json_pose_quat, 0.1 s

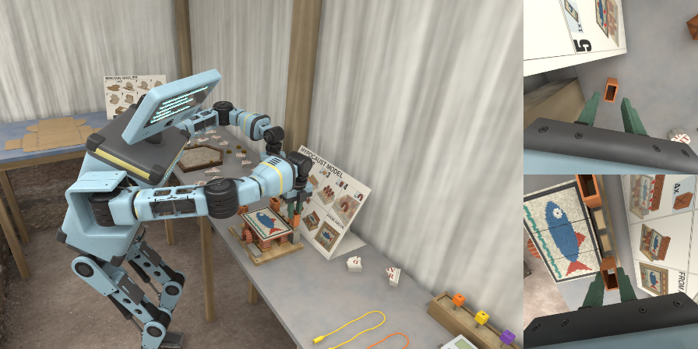R 622 -11 992, 1 0 -100, 82 57 1, 23. L 519 341 943, 0 -1 -100, -98 -19 0, 38. Base. Camera 568 -1082 1738, -6 87 -48, 100 9 4
{"right": {"position": [0.622, -0.011, 0.992], "rotation": [0.004, 0.466, 0.885, 0.002], "gripper": 0.023}, "left": {"position": [0.519, 0.341, 0.943], "rotation": [0.002, 0.772, -0.636, 0.004], "gripper": 0.038}, "base": [0.000, 0.000, 0.000]}

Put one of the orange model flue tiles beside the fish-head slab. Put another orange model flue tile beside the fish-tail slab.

{"right": {"position": [0.622, -0.009, 0.982], "rotation": [0.001, 0.466, 0.885, 0.000], "gripper": 0.017}, "left": {"position": [0.521, 0.343, 0.924], "rotation": [0.000, 0.775, -0.632, 0.000]}}
